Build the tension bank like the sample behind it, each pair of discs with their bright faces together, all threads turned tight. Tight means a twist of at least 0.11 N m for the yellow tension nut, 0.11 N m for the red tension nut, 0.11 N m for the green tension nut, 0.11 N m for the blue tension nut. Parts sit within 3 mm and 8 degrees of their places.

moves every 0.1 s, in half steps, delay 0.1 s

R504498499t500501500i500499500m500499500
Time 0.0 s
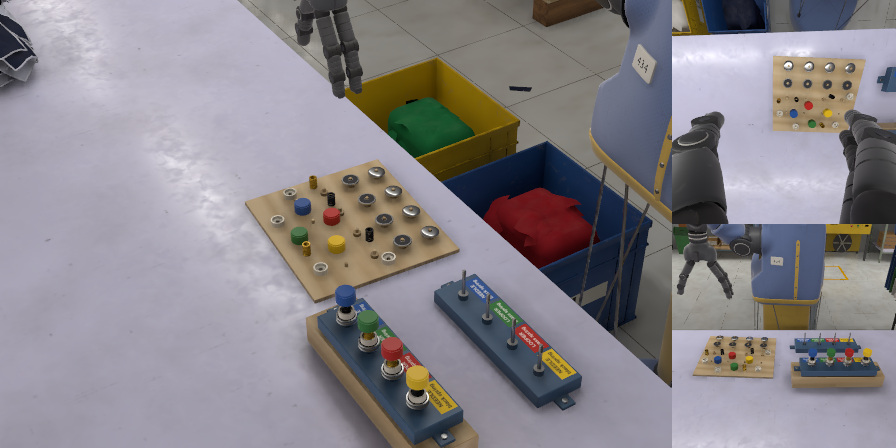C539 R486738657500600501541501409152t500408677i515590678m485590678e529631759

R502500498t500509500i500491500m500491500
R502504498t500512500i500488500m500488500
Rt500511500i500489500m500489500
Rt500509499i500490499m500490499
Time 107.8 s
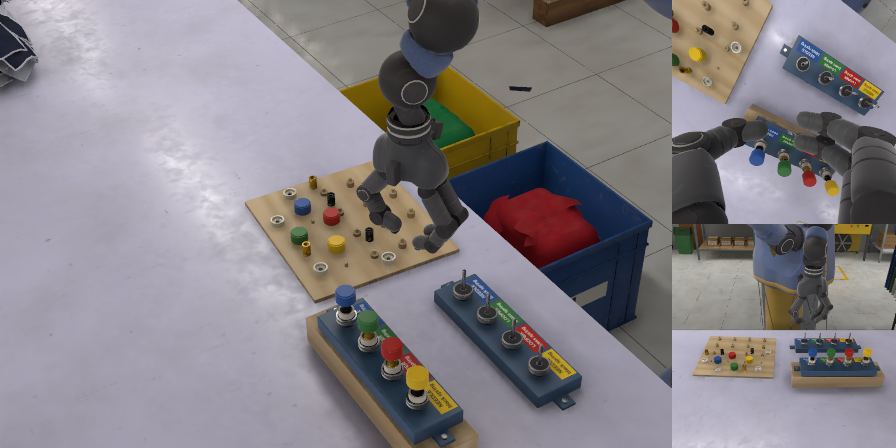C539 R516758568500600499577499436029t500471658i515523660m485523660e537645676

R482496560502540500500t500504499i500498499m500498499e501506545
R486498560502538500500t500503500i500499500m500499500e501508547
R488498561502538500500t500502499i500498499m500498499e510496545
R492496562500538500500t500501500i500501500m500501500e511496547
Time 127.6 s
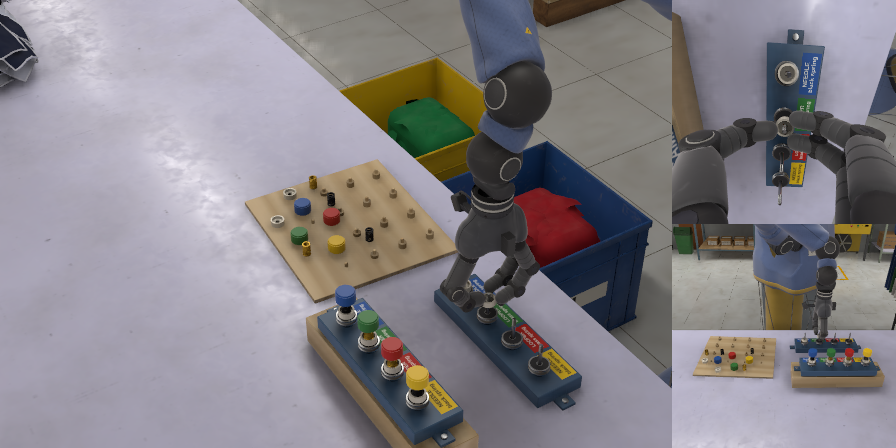C539 R546792562500600500587500549012t500481659i515515660m485515661e539644655

R504514501t500499500i500501500m500501500
Rt500498500i500503500m500503500
Rt500496500i500504500m500505500
Rt500494500i500507500m500508500
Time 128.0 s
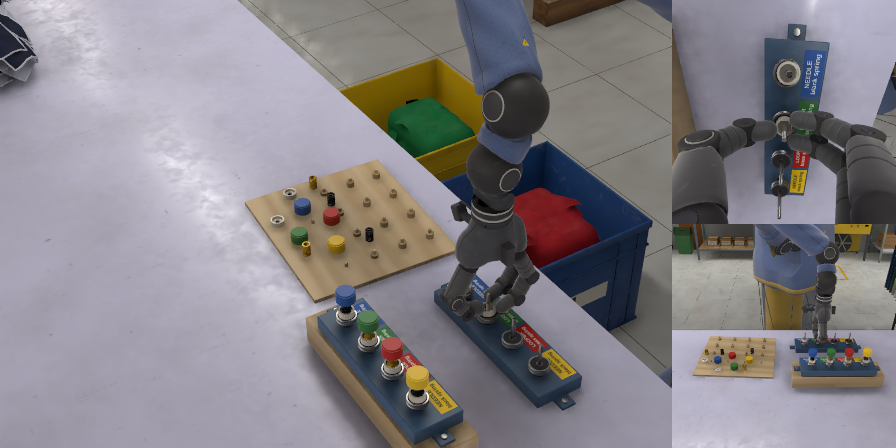C539 R546793562500600500587500549017t500478659i515518660m485518661e538645654

Rt500497500m500506500
R502498500
R502492500
R502466500
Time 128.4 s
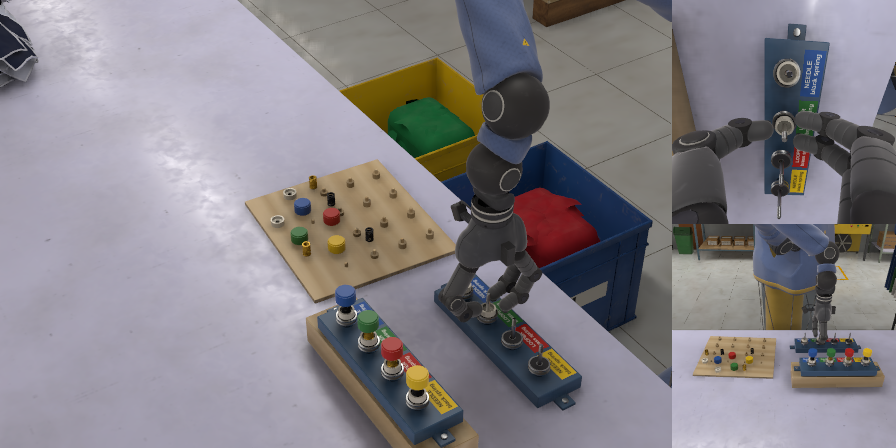C539 R546792562500600500587500549025t500476659i515523660m485523661e538645654

R502436502500502500500
R504412503500506500500
R502400502500512500500
R487384504500526500500
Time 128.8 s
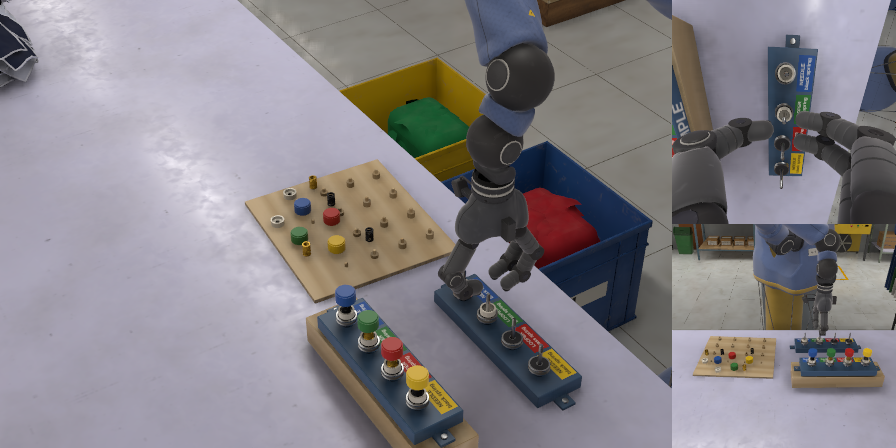C539 R546777563500600500589500545025t500476659i515523660m485523661e542638662

R466378508500540500500
R427408518502556498500
R388450529502570498500
R368484541502578500500
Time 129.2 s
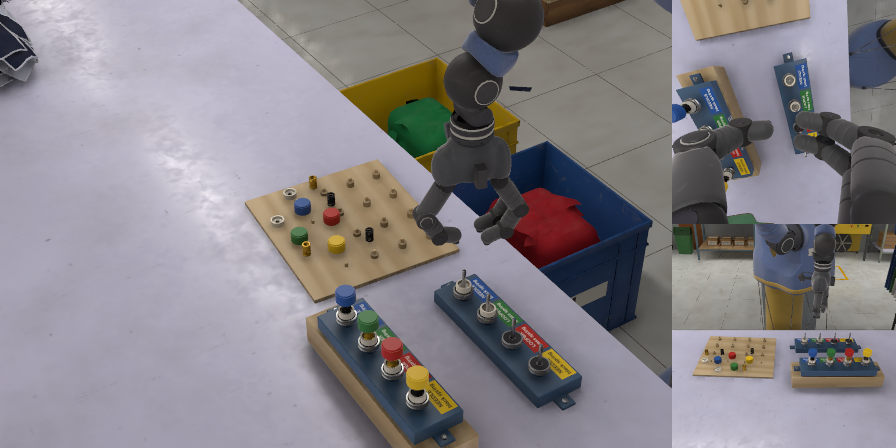C539 R528758567501600499600499502025t500476659i515523660m485523661e545635672

R366498551502580500500
R370500562502580500500
R376500571504582503500
R384500583504582503500
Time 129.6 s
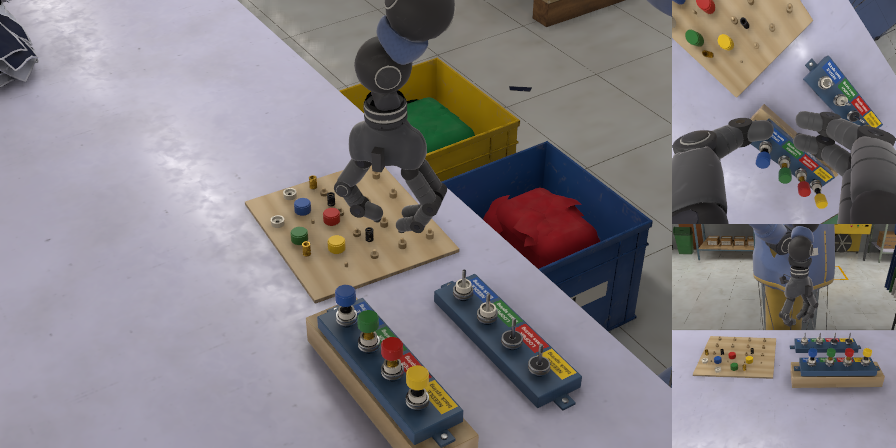C539 R504758578501600499588498453025t500476659i515523660m485523661e539643681

R390500592504582503500e490522541
R396500604502580502500e495516544
R405500610504580503500e504508544
R416500618504578503500e505508546
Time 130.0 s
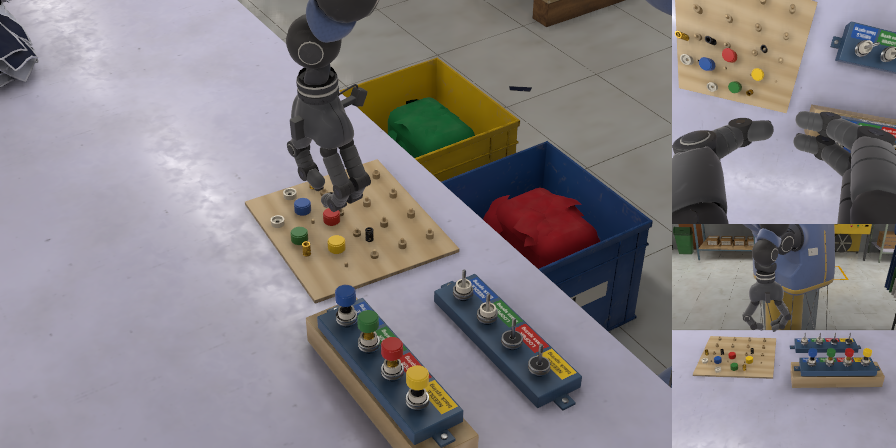C539 R481758598501600499547499412025t500476659i515523660m485523661e539647692

R425500624504574503500e511500545
R434506630502570500500e511502549
R444520628502566500500e502522553
R460562598504552503500
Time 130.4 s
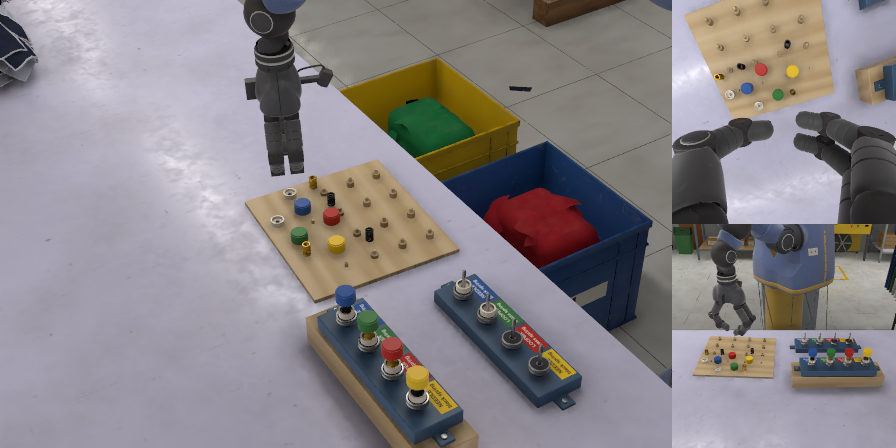C539 R465761627501600499493499400025t500476659i515523660m485523661e541648704

R477606563504538503500
R489622533504526501500
R499608514502516500500
R505580503
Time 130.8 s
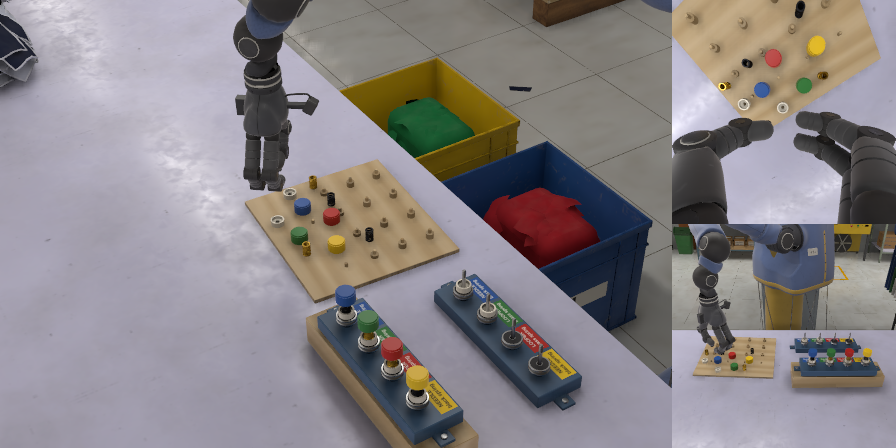C539 R462782633501600500477500403025t500476659i515523660m485523661e535663711

R506554501
R504534503500498502500
R504520501
R502508500
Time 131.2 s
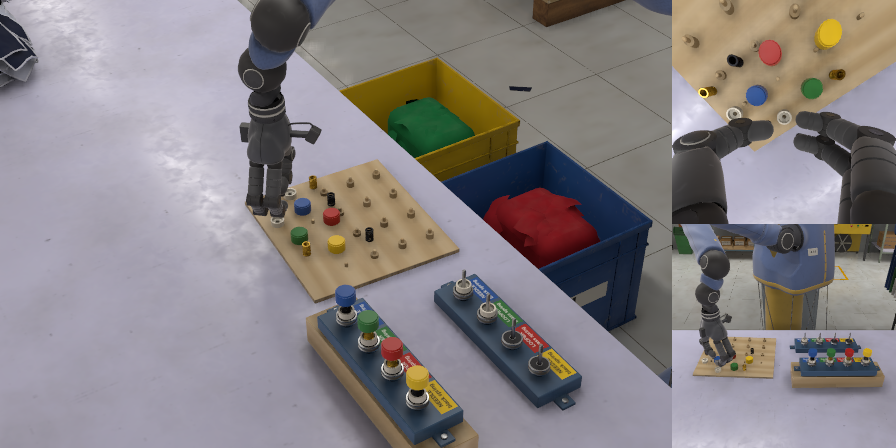C539 R463792633500600500477500403025t500476659i515523660m485523661e532668712

R502500500
hold
R504496501
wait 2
R499514504e491512492
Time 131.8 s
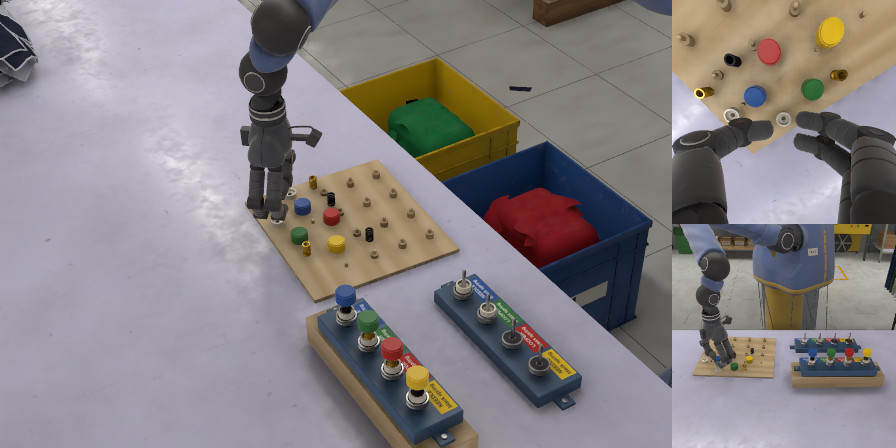C539 R463792633500600500477500403025t500476659i515523660m485523661e532669712

R497530505
R499536506
R502530502
R504522501
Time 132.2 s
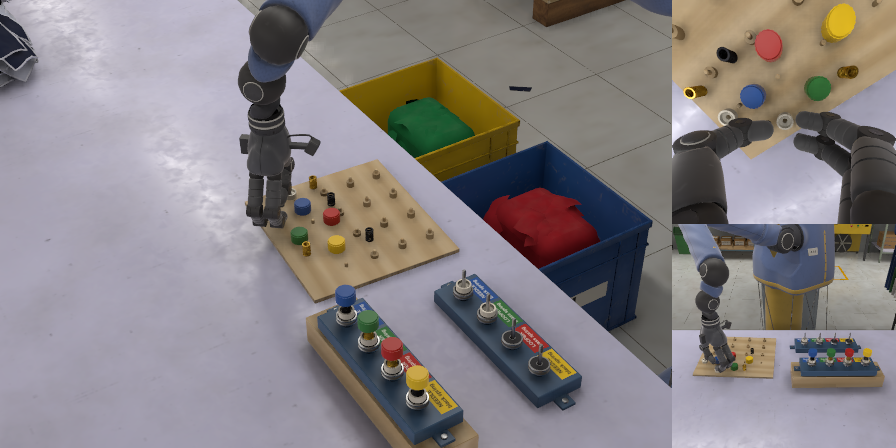C539 R462798634500600500477500403025t500476659i515523660m485523661e530672711

R504514501
R504506501
hold
hold
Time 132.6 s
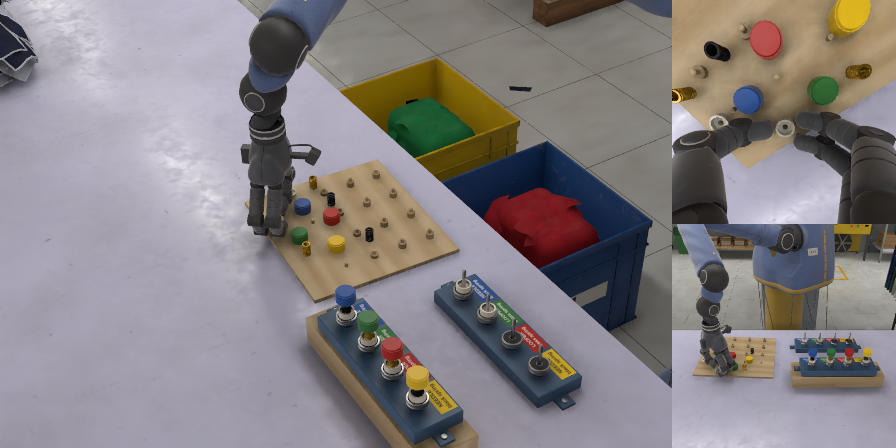C539 R462802634500600500477500403025t500476659i515523660m485523661e530674711

Rt500506500i500495500m500495500
R502496502m500494500
Rt500506500i500495500
Ri500494500m500494500
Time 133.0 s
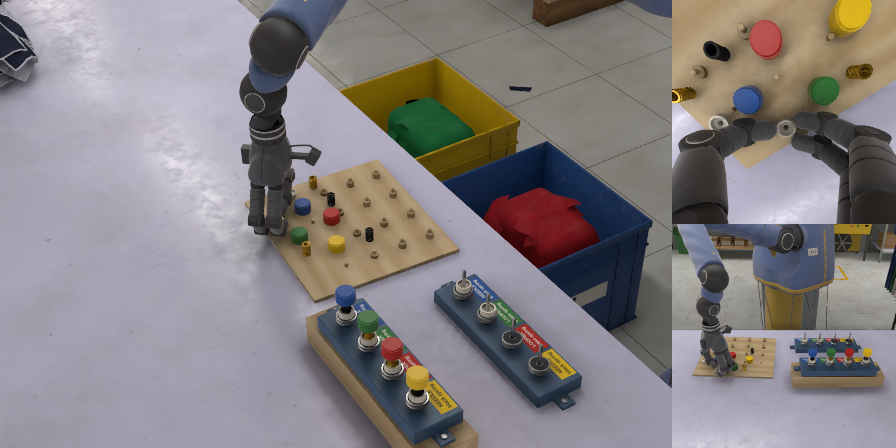C539 R462802634500600500477500403015t500481659i515518660m485518661e530674711

Rt500498500i500494500m500498500
Rt500498499i500499499m500499499
Rt500500498m500499498
Rt500502499
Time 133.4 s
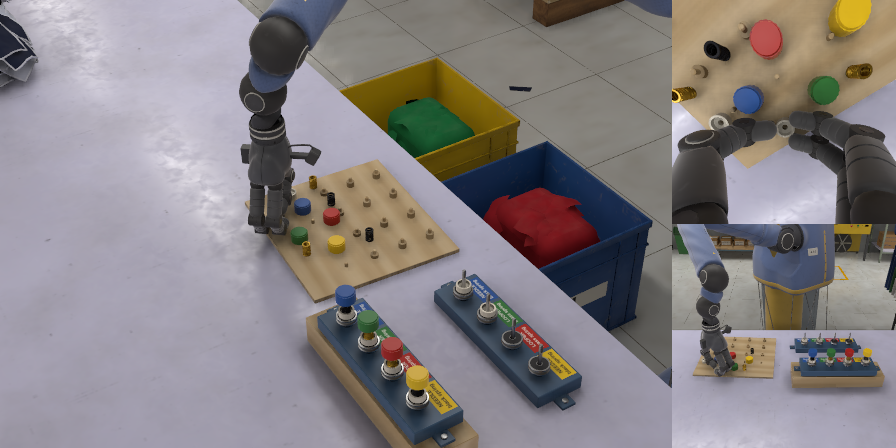C539 R462802634500600500477500403014t500480658i515516660m485517660e530674711

Rt500503499i500499499m500498499
Rt500502500m500498500
hold
hold
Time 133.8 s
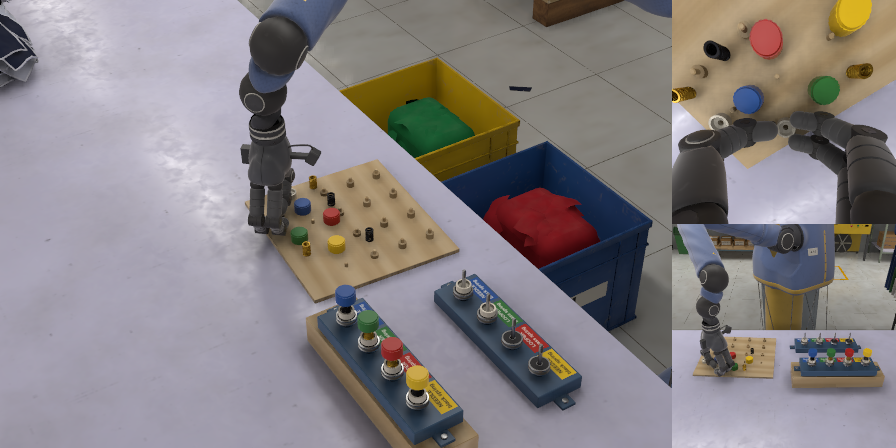C539 R462802634500600500477500403013t500481658i515516660m485516660e530674711

R504490501
R504482501500498500500
R502468500
R502452500500496500500
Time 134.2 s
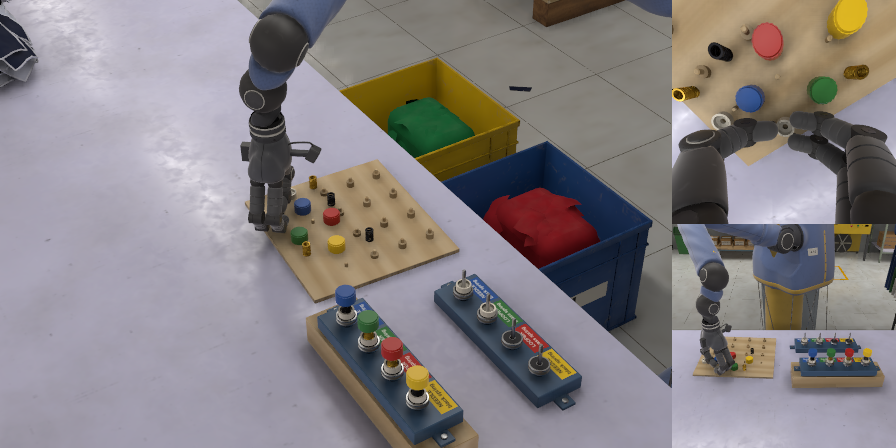C539 R462798634500600500478500402012t500481658i515516660m485516660e531672711

R502426500500490500500
R504402499500484500500e521446486
R505378493500478500500e529430479
R511366484500474500500e532424472
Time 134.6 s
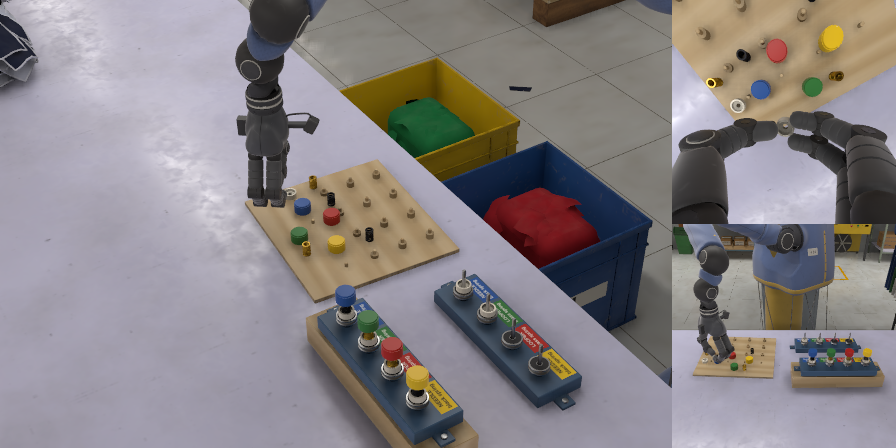C539 R462780633500600500488500401012t500481658i515516660m485516660e536660710

R519368465500468500500e530424461
R530386441500462500500e525432446
R544430411500450500500e513448433
R559472389500440500500
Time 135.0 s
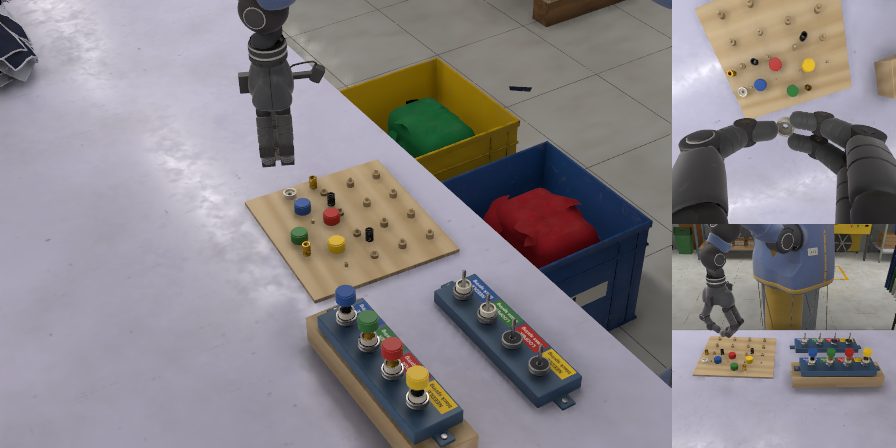C539 R468758621500600500517500401012t500481658i515516660m485516660e543644701

R568494381500434500500
R576498383498432500500
R585496388498432500500
R592494394498432500500
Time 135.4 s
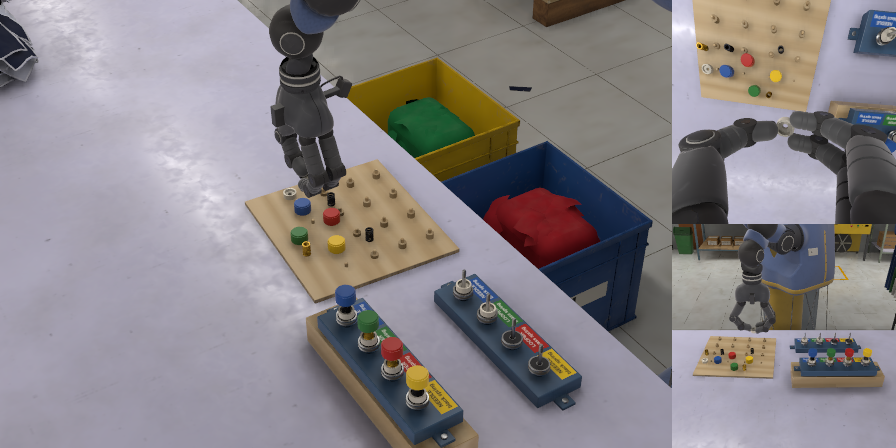C539 R483758596499600501561501421012t500481658i515516660m485516660e544637685

R598496397496432499500e514472431
R601496400496430499500
R608496407496430499500e502494449
R613496412498432500500e490510459
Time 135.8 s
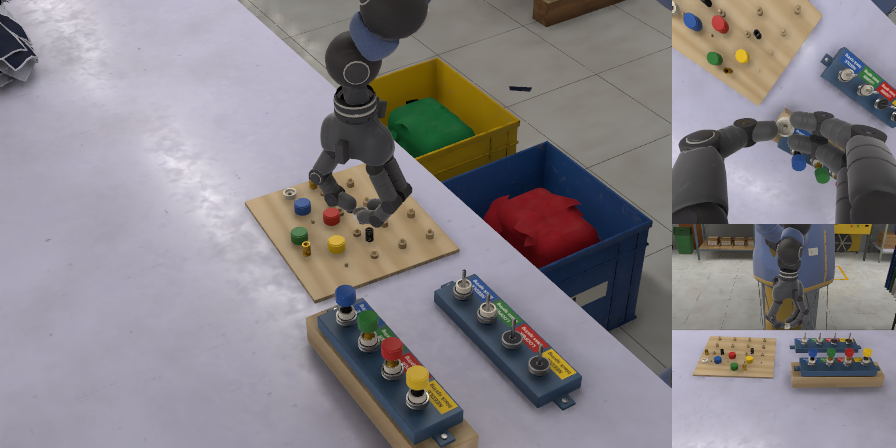C539 R505758574499600501592501460012t500481658i515516660m485516660e548630671

R616498421498434498500e482520466
R621496426498434498500e480524466
R625496435498436498500e485518464
R628498440498438498500e487516461
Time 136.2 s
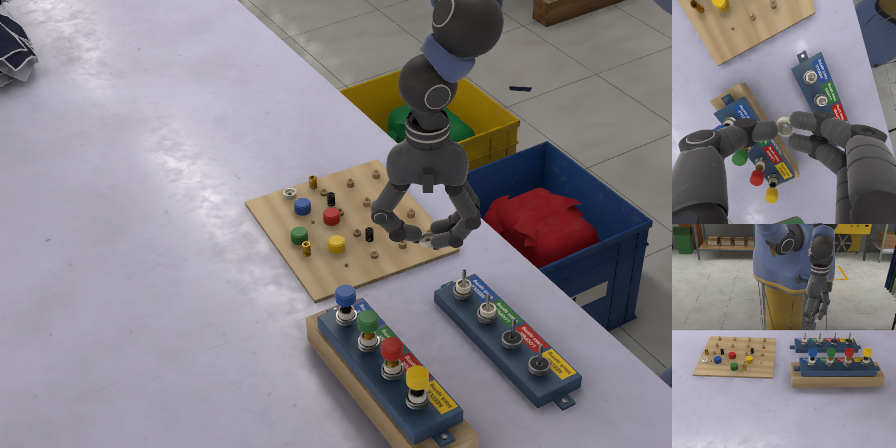C539 R529758559499600501600501507012t500481658i515516660m485516660e547633663

R625514447498440500500e486520456
R613536455498446500500e490518449
R581562471498458498500
R544578484498474498500
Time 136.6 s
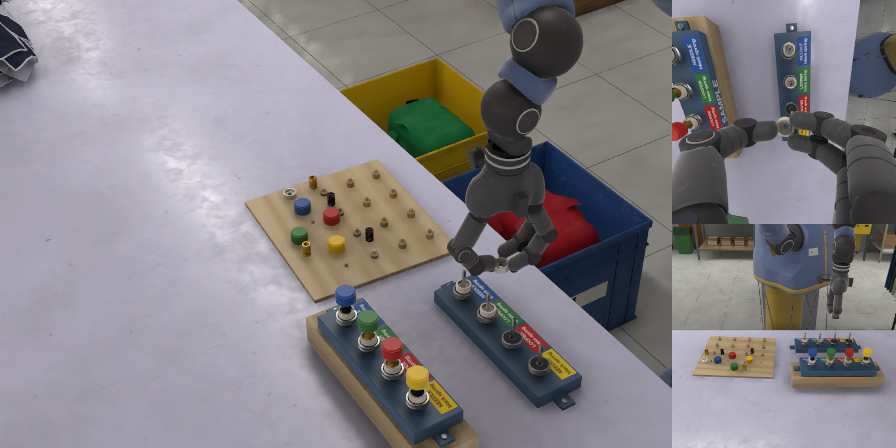C539 R552765549499600501590501544012t500481658i515516660m485516660e546634651

R517574497498488498500
R506556501
R504534503
R504520503498500500500
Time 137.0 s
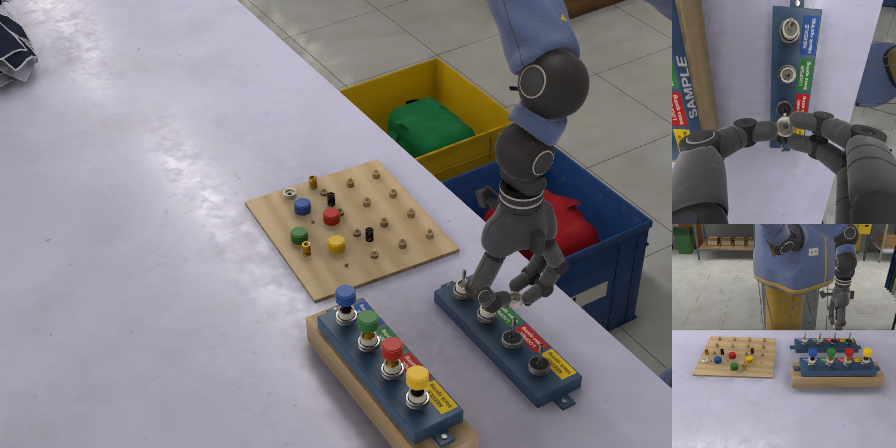C539 R554779549500600501587500549012t500481658i515516660m485516660e543639646

R502512500
R502510500
R502508500
R502506502
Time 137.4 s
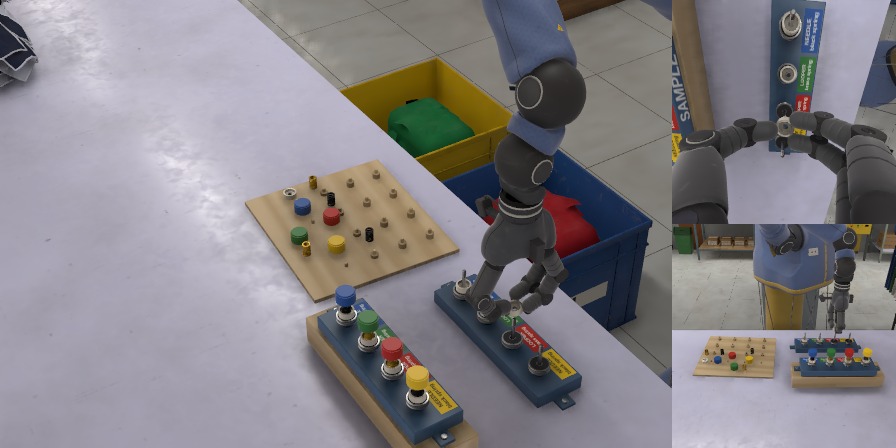C539 R554781548500600500587500550012t500481658i515516660m485516660e542641646

R504502503
R504500503
R504500501
hold
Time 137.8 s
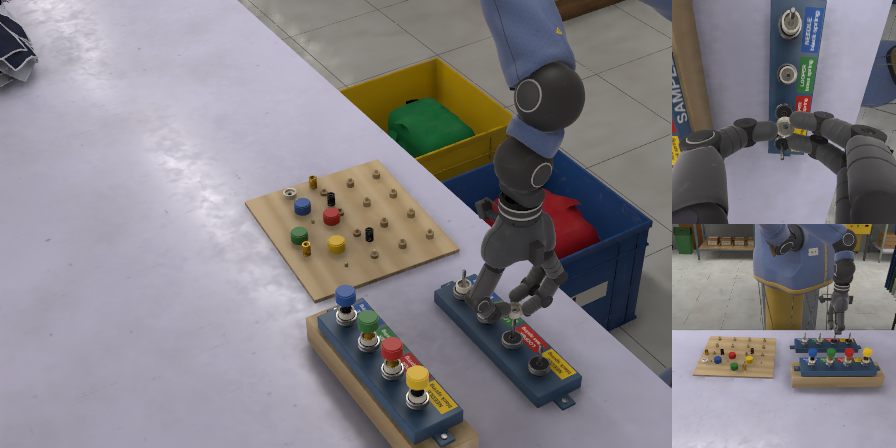C539 R554782549500600500587500549012t500481658i515516660m485516660e542641646

hold
R502496500
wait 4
R504500501
R504504499
R504506499
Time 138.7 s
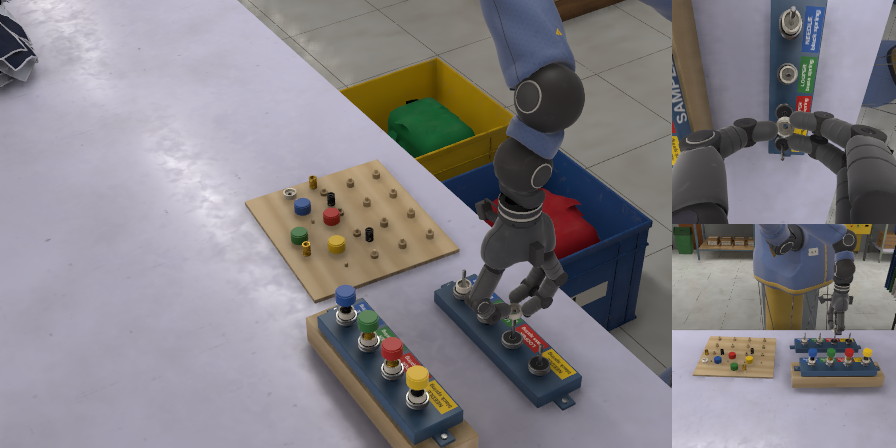C539 R554783548500600500587500549012t500481658i515516660m485516660e541642645

R504504501
R504504501
R504506503
R502516500
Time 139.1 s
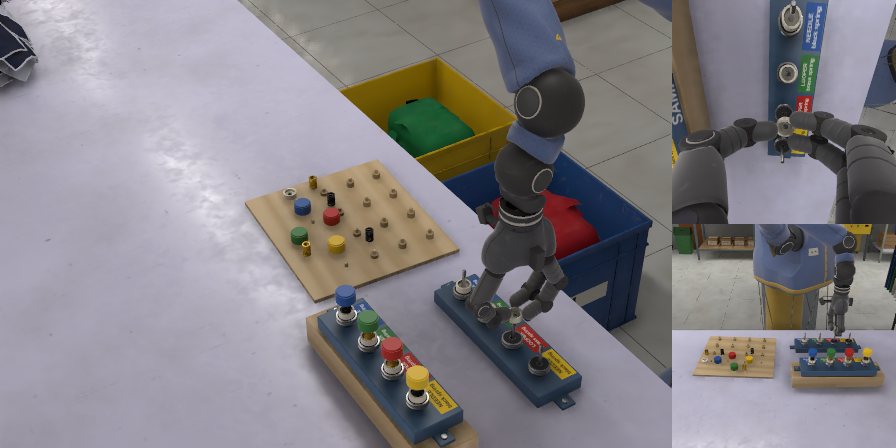C539 R554785548500600500587500549012t500481658i515516659m485516660e541642644

R502526500
R502532500
R504532503t500501500i500498499
R504524503i500499500m500499500
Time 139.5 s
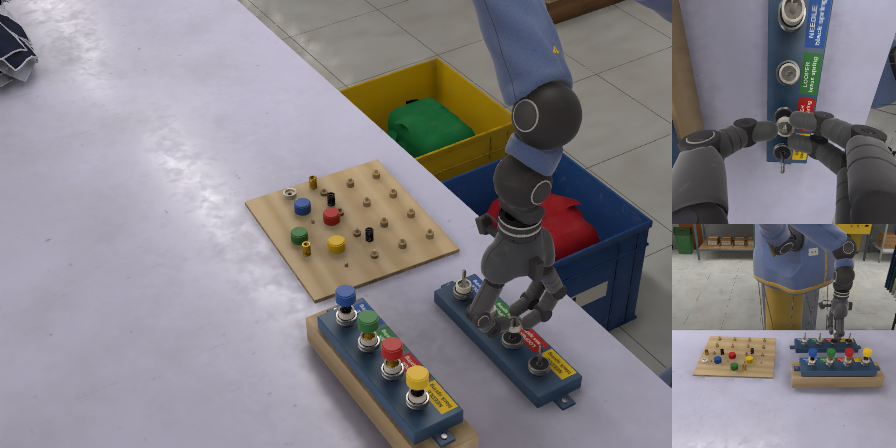C539 R554791548500600500587500550012t500481658i515516659m485516660e540645641

R504514503t500499500i500501500m500501500
Rt500498500i500503500m500503500
Rt500496500i500504500m500504500
Rt500495500i500505500m500505500
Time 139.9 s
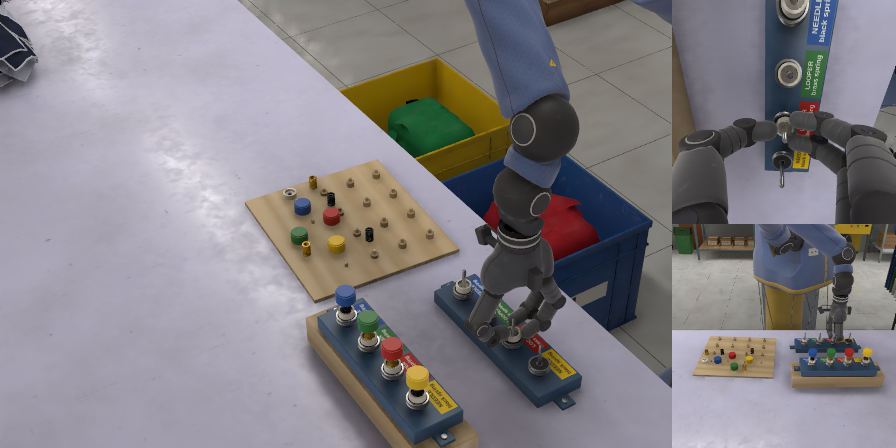C539 R554794548500600500587500550015t500480659i515517659m485517660e539646641

Rt500497500i500505500m500505500
hold
R502492500
R502468500500502500500
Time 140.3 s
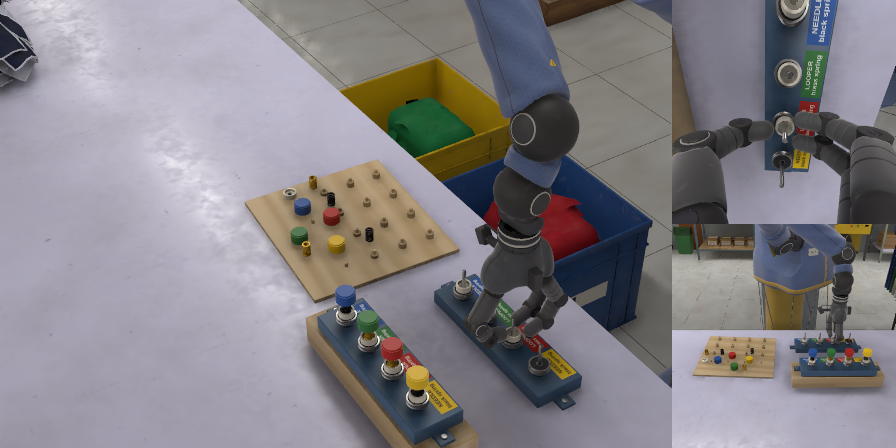C539 R554794548500600500587500550023t500476659i515522660m485522660e539646641

R502438500
R504414501500502500500
R502402502500502500500
R491386506500498500500e502486549
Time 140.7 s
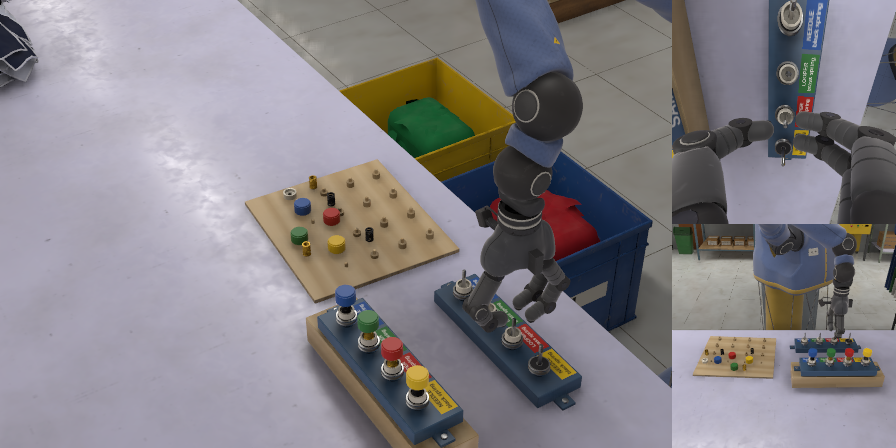C539 R554778548500600500588500548024t500476659i515522660m485522660e543639647

R471380515500492500500e494496560
R433406532500492500500e494500562
R401442548502494500500e495502558
R382474558502494500500
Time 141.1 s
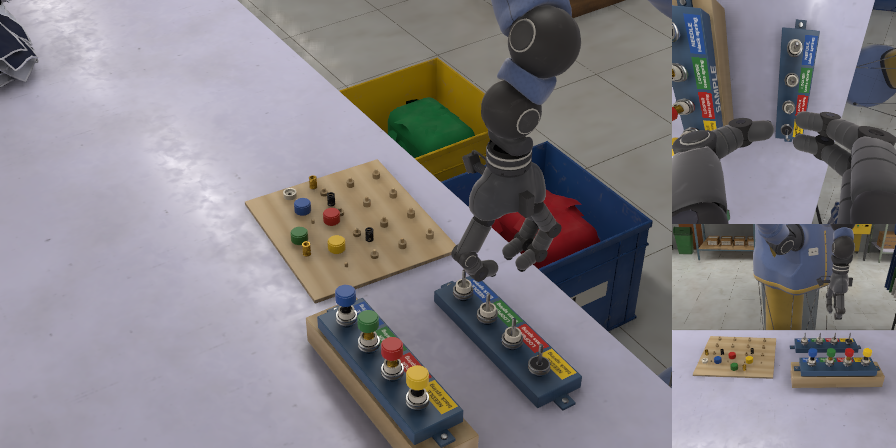C539 R544760553500600499586501552024t500476659i515522660m485522660e542638662

R377492565502490500500
R379500574502486500500e492512551
R384502583502484502500e498506551
R390500590501480504500
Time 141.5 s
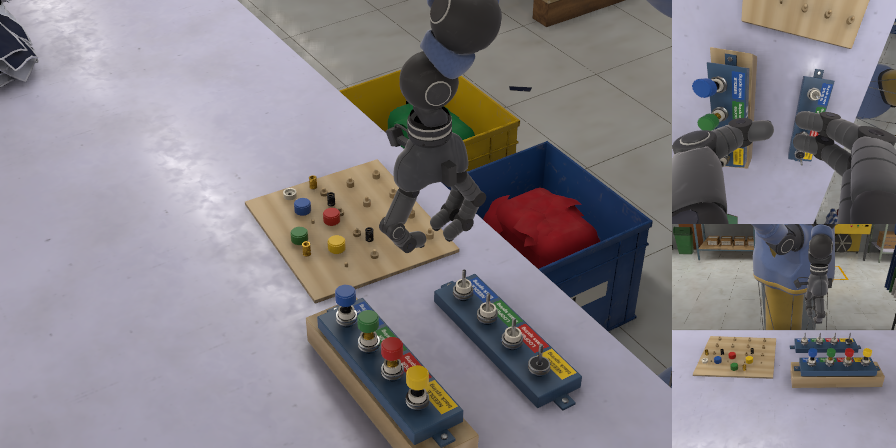C539 R515758569501600499580499560024t500476659i515522660m485522660e540641674

R395498596501478504500
R400498603502476502500
R405500608502474502500
R414502614502472502500
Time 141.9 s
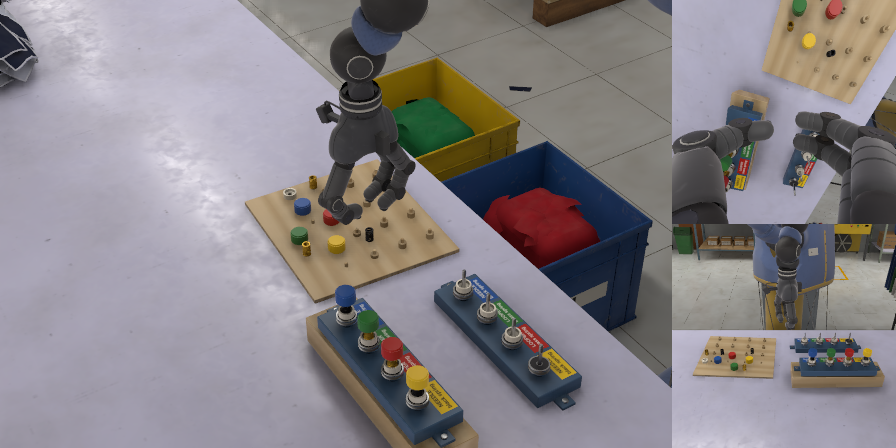C539 R496758587501600499571500571024t500476659i515522660m485522660e541643688

R423500621502472502500
R430500627502472502500
R438500628502472502500
R447500632502474502500
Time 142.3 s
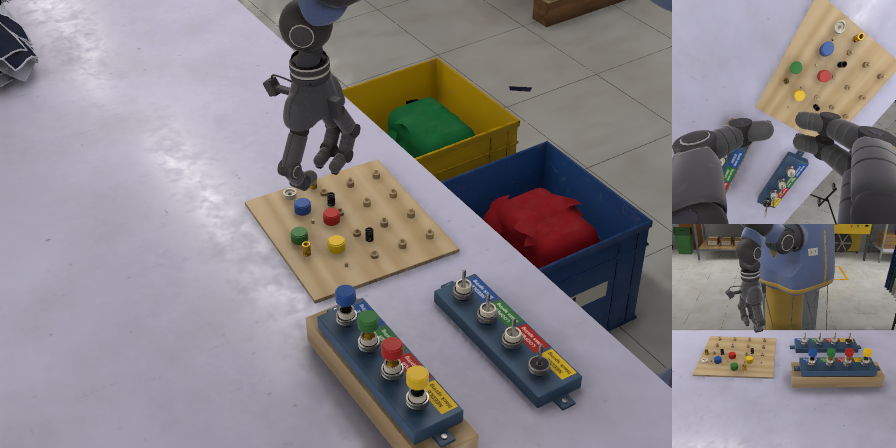C539 R480758611501600499555500584024t500476659i515522660m485522660e544644702

R455502636502474502500
R461510637502476502500
R466524630502476502500
R478564602502472502500
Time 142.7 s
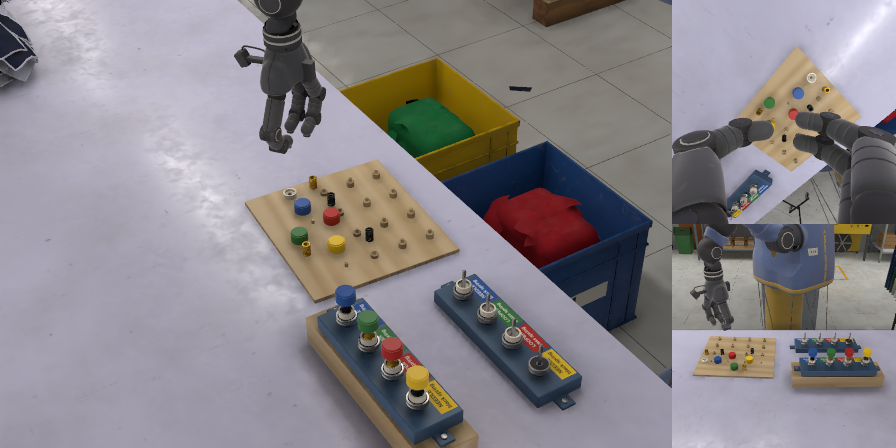C539 R470759639501600499539501592024t500476659i515522660m485522660e549643716

R486602569502470502500
R495618536502472500500
R499606516502476500500
R503578505502484502500
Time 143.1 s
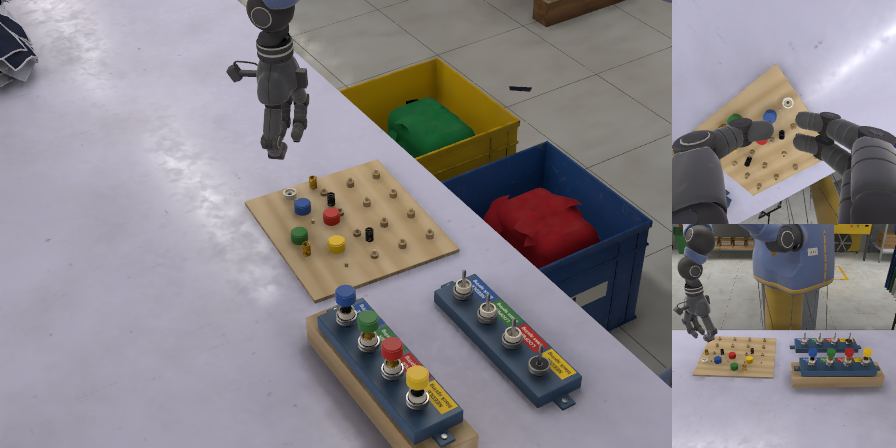C539 R466780652501600499520500598024t500476659i515522660m485522660e545652719

R505552503
R506530501500498502500
R504520501
R502508500
